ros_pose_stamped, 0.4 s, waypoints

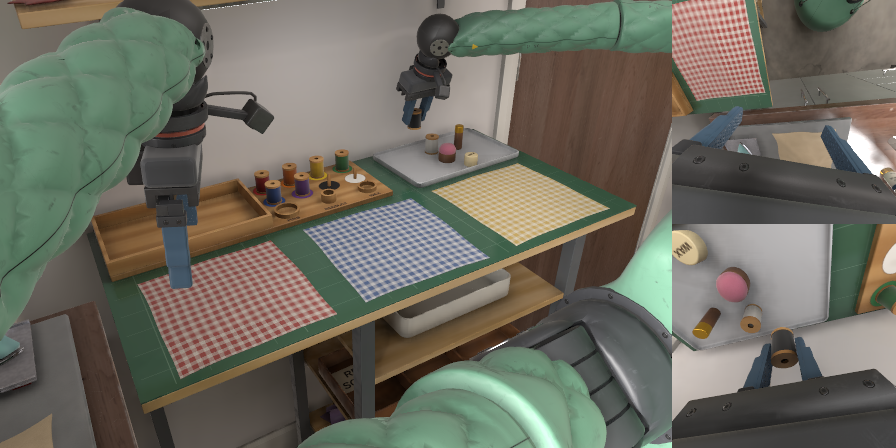R 860 -189 103, 36 -1 -93, 2 100 0, 31. L 378 470 253, 3 7 -100, -94 34 0, 110. Base. Camera -142 564 574, 75 -40 -52, -49 -87 -4
right_pose: {position: {x: 0.8604, y: -0.1891, z: 0.1031}, orientation: {x: 0.010, y: 0.983, z: -0.004, w: 0.182}}
right_gripper: {position: 0.0312}
left_pose: {position: {x: 0.3785, y: 0.4699, z: 0.2527}, orientation: {x: -0.575, y: 0.817, z: 0.023, w: 0.032}}
left_gripper: {position: 0.1100}
base: {forward: 0.0000, left: 0.0000, turn_left: 0.000}

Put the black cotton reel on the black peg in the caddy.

right_pose: {position: {x: 0.8365, y: -0.0388, z: 0.1035}, orientation: {x: 0.010, y: 0.983, z: -0.002, w: 0.183}}
right_gripper: {position: 0.0273}
left_pose: {position: {x: 0.3784, y: 0.4698, z: 0.2527}, orientation: {x: -0.575, y: 0.817, z: 0.022, w: 0.032}}
